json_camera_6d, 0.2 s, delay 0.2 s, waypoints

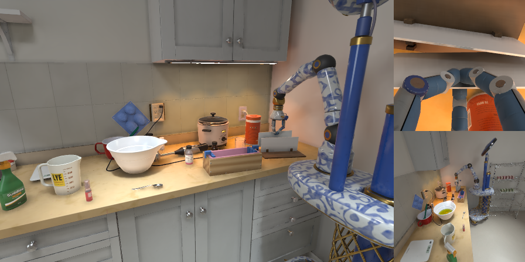R 512 11 1384, 1 97 25, -95 -6 29, 0, tips 0 -6 146, 5 3 146, -9 5 146. Base. Camera 497, -1 -97 -25
{"arm": {"position": [0.512, 0.011, 1.384], "rotation": [-0.297, 0.246, -0.922, -0.955, -0.063, 0.291], "gripper": 0.000, "thumb": [0.000, -0.006, 0.146], "index": [0.005, 0.003, 0.146], "middle": [-0.009, 0.005, 0.146]}, "base": [0.000, 0.000, 0.000]}

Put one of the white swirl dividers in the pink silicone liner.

{"arm": {"position": [0.512, 0.005, 1.383], "rotation": [-0.290, 0.246, -0.925, -0.957, -0.061, 0.284], "gripper": 0.022, "thumb": [0.000, 0.015, 0.133], "index": [-0.018, -0.011, 0.125], "middle": [0.018, -0.010, 0.126]}, "base": [0.000, 0.000, 0.000]}
